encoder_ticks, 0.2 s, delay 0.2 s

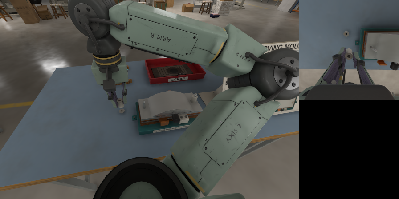R joints 66 113 -54 126 -49 101 -107, 516 44 987, 0 1 -100, 0 -100 -1, 20. Torso joints 557. Base. Head -10 48. Camera 234 -13 1285, 66 -12 -74, -17 -98 0
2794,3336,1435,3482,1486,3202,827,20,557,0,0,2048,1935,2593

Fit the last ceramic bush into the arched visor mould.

2896,3298,1487,3427,1486,3302,704,10,556,0,0,2048,1935,2593
